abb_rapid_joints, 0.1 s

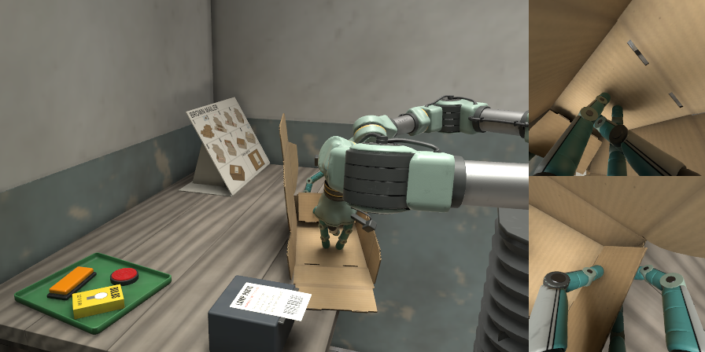R joints 89 37 -95 95 -132 69 -66, 638 -140 870, 49 21 -84, 38 -93 -1, 40, tips 0 -30 145, 23 15 145, -23 14 145. L joints 92 22 -100 91 -109 73 146, 542 12 843, 12 -29 -95, -11 95 -30, 30, tips 0 -33 130, 12 -13 155, -16 -8 156. Torso joints 284. Base. Camera 277 908 1286, 42 -86 -29, -90 -44 0
T_ROB_R: MoveAbsJ [88.6,36.6,-95.0,94.7,-131.5,68.6,-65.6], vmax, fine, tool0;
T_ROB_R: g_MoveTo 40.2;
T_ROB_R: Set_thumb [0.0,-29.9,144.9];
T_ROB_R: Set_index [23.2,14.9,144.7];
T_ROB_R: Set_middle [-22.6,14.4,145.1];
T_ROB_L: MoveAbsJ [91.6,22.0,-100.2,91.5,-109.4,73.1,146.4], vmax, fine, tool0;
T_ROB_L: g_MoveTo 30.1;
T_ROB_L: Set_thumb [0.0,-33.3,130.4];
T_ROB_L: Set_index [12.4,-13.2,155.4];
T_ROB_L: Set_middle [-15.8,-8.1,155.7];
Set_torso [283.6];
Set_base [0.0,0.0,0.0];

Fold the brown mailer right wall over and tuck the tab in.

T_ROB_R: MoveAbsJ [88.5,36.2,-95.5,93.3,-131.8,68.8,-66.1], vmax, fine, tool0;
T_ROB_R: g_MoveTo 25.1;
T_ROB_R: Set_thumb [0.0,-25.2,144.6];
T_ROB_R: Set_index [22.6,12.4,144.6];
T_ROB_R: Set_middle [-22.0,12.4,144.0];
T_ROB_L: MoveAbsJ [90.9,21.3,-101.3,90.8,-110.5,73.0,146.8], vmax, fine, tool0;
T_ROB_L: g_MoveTo 29.6;
T_ROB_L: Set_thumb [0.0,-33.5,130.6];
T_ROB_L: Set_index [17.2,-3.2,155.2];
T_ROB_L: Set_middle [-15.6,-8.1,155.7];
